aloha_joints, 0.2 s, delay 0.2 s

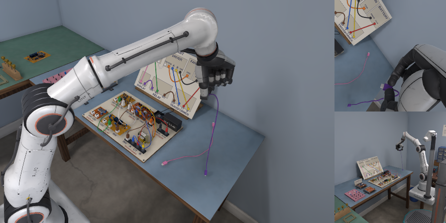R joints 23 14 59 -19 88 -66, 639 -227 1223, -5 -28 -96, 98 19 -10, 0, tips 25 51 154, 26 80 157, 9 64 89, -14 61 79, -31 60 72. Torso joints 412. Base. Camera 10 -487 1719, 62 42 -66, 63 -77 11
[0.409, 0.249, 1.021, -0.325, 1.533, -1.148, 0.00, 0.025, 0.051, 0.154, 0.026, 0.080, 0.157, 0.009, 0.064, 0.089, -0.014, 0.061, 0.079, -0.031, 0.060, 0.072, 0.412, 0.000, 0.000, 0.000]

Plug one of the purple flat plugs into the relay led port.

[0.324, 0.278, 0.883, -0.540, 1.556, -0.912, 0.00, 0.026, 0.064, 0.149, 0.028, 0.067, 0.150, 0.009, 0.064, 0.088, -0.014, 0.060, 0.079, -0.031, 0.060, 0.072, 0.412, 0.000, 0.000, 0.000]
